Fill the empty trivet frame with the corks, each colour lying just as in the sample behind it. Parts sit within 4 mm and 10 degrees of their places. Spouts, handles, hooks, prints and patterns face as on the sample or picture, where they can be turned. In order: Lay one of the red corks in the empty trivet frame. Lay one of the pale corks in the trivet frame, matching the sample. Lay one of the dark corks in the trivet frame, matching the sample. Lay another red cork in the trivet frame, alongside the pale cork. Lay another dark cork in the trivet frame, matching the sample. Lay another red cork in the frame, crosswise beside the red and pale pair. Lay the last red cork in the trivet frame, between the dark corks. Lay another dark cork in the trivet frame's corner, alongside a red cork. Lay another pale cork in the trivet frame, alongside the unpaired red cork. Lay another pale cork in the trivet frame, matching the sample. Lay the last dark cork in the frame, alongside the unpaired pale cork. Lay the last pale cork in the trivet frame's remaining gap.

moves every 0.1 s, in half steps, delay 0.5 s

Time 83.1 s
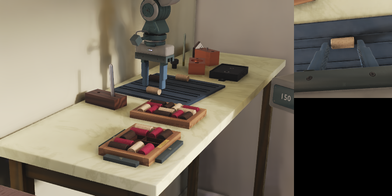C517 R511597597500600500417500555051e566479563

R500500500
hold
R500494500
R500482500500500500494
R500468492e516486485
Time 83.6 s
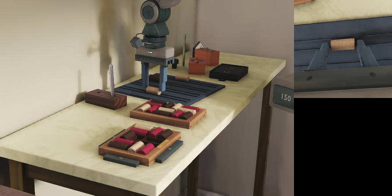C517 R511598597500600500417500555043e566480563

R500460479500498500500
R499460457
R499466436500496500500
R498474415
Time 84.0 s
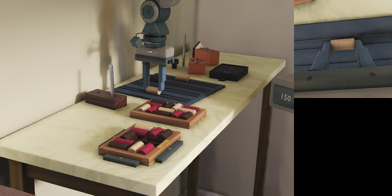C517 R510596597500600500417500555043e567479563

R496482401500496500500
R496490392500496500500
R497496389500496500500
R497498389500496500500e520506444
